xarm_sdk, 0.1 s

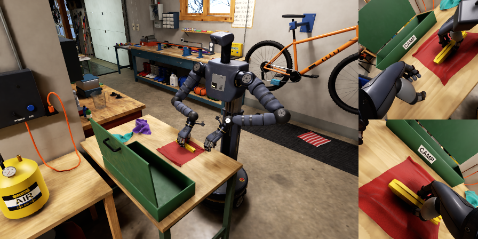R 458 -7 18, 5 1 -100, 99 10 5, 21, tips 16 30 124, 21 67 125, 4 66 125, -13 65 121, -28 63 110. L 412 189 73, 3 -8 -100, -95 31 -6, 41, tips 15 -19 125, 21 -74 126, 4 -75 126, -13 -75 122, -28 -77 109. Base. Camera 1371 953 926, -59 -66 -46, -74 68 -2
right.set_servo_cartesian([457.7, -7.3, 17.6, 177.2, -0.2, 95.9])
right.set_gripper_position(189)
right.move_thumb(15.7, 30.1, 124.0)
right.move_index(21.4, 67.0, 125.5)
right.move_middle(3.8, 65.9, 125.3)
right.move_ring(-12.8, 64.7, 121.4)
right.move_little(-28.0, 63.3, 109.6)
left.set_servo_cartesian([411.8, 188.5, 72.7, -176.6, -4.0, -108.2])
left.set_gripper_position(362)
left.move_thumb(14.8, -18.7, 124.5)
left.move_index(21.0, -74.4, 125.9)
left.move_middle(3.8, -74.6, 125.7)
left.move_ring(-12.7, -75.3, 121.9)
left.move_little(-27.9, -77.0, 109.2)
base.move(0.0, 0.0, 0.0)

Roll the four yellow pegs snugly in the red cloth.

right.set_servo_cartesian([461.6, -5.4, 20.0, 177.2, -0.2, 95.9])
right.set_gripper_position(57)
right.move_thumb(16.7, 42.5, 120.6)
right.move_index(20.9, 58.3, 123.4)
right.move_middle(3.9, 62.6, 124.4)
right.move_ring(-12.6, 64.0, 121.8)
right.move_little(-27.9, 63.9, 109.6)
left.set_servo_cartesian([411.7, 188.6, 72.8, -176.6, -4.0, -108.2])
left.set_gripper_position(361)
left.move_thumb(14.9, -18.2, 124.5)
left.move_index(20.9, -73.7, 125.8)
left.move_middle(3.8, -74.7, 125.7)
left.move_ring(-12.6, -75.9, 121.8)
left.move_little(-27.9, -77.2, 109.2)
